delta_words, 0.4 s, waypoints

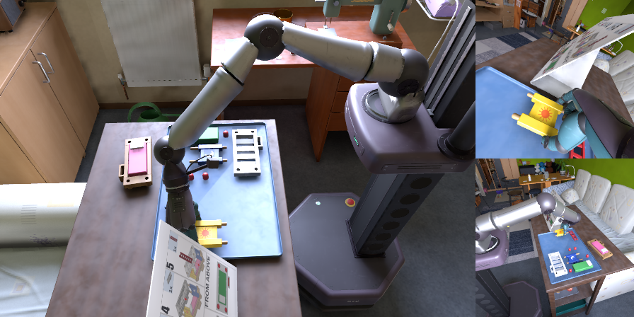R -114 832 429, 20 98 -2, 2 -2 -100, 44, tips 15 10 124, 15 94 127, 6 44 66, -10 40 58, -21 39 53. Base. Camera 872, -1 77 63, 100 1 0

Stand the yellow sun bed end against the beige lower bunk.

R left 40 up 57 away 62 tipnear 2 cw 16 tipleft 20 close 15t502524497i501481501m500501496r499502498l500501498 B500500500
